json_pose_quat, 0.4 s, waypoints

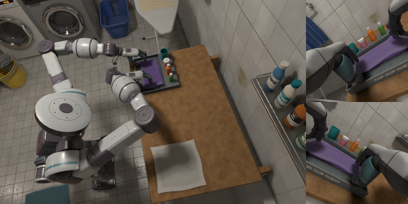R 592 351 58, 37 -1 -93, 93 1 37, 51, tips 21 23 153, 30 94 154, 6 94 154. L 593 551 57, 36 1 -93, -93 0 -36, 51, tips 22 -22 153, 30 -93 155, 6 -93 155. Base. Camera 634 -537 1268, -1 51 -86, 98 -18 -12
{"right": {"position": [0.592, 0.351, 0.058], "rotation": [0.139, 0.692, 0.696, 0.130], "gripper": 0.051, "thumb": [0.021, 0.023, 0.153], "index": [0.030, 0.094, 0.154], "middle": [0.006, 0.094, 0.154]}, "left": {"position": [0.593, 0.551, 0.057], "rotation": [0.133, -0.696, 0.695, -0.124], "gripper": 0.051, "thumb": [0.022, -0.022, 0.153], "index": [0.030, -0.093, 0.155], "middle": [0.006, -0.093, 0.155]}, "base": [0.000, 0.000, 0.000]}

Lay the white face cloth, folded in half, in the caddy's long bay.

{"right": {"position": [0.612, 0.311, 0.104], "rotation": [0.082, 0.701, 0.705, 0.074], "gripper": 0.052, "thumb": [0.021, 0.022, 0.153], "index": [0.030, 0.095, 0.154]}, "left": {"position": [0.611, 0.512, 0.103], "rotation": [0.078, -0.702, 0.705, -0.067], "gripper": 0.053, "thumb": [0.021, -0.022, 0.153], "index": [0.030, -0.094, 0.154], "middle": [0.006, -0.094, 0.155]}}
